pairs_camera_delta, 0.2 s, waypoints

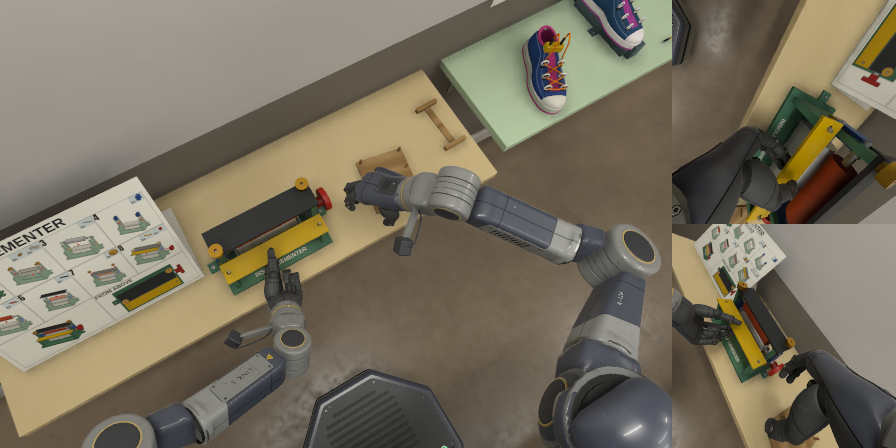R 68 -24 936, -3 31 95, -86 -49 14, 58, tips 15 10 124, 24 84 125, 7 84 125, -10 40 66, -21 39 59. L -136 70 1009, -15 -94 31, 11 -33 -94, 21, tips 15 -28 124, 23 -64 126, 7 -65 125, -10 -41 62, -22 -40 56. Base. Camera 1908, 2 -32 -95

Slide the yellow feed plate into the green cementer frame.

R: position x=+0 y=+0 z=+1 rotation rx=-0.1 ry=+0.1 rz=+0.8 grip=+1 thumb thumb_x=+0 thumb_y=+0 thumb_z=+0 index index_x=+0 index_y=+0 index_z=+0 middle middle_x=+0 middle_y=+0 middle_z=+0 ring ring_x=+0 ring_y=+1 ring_z=-1 little little_x=+0 little_y=+0 little_z=+0 | L: position x=+0 y=+0 z=+0 rotation rx=+0.2 ry=+0.4 rz=-0.2 grip=+1 thumb thumb_x=+0 thumb_y=+0 thumb_z=+0 index index_x=+0 index_y=+0 index_z=+0 middle middle_x=-1 middle_y=+0 middle_z=+0 ring ring_x=+0 ring_y=+0 ring_z=+3 little little_x=+0 little_y=+0 little_z=+2 | base forward=+0 left=+0 turn_left=+0.0
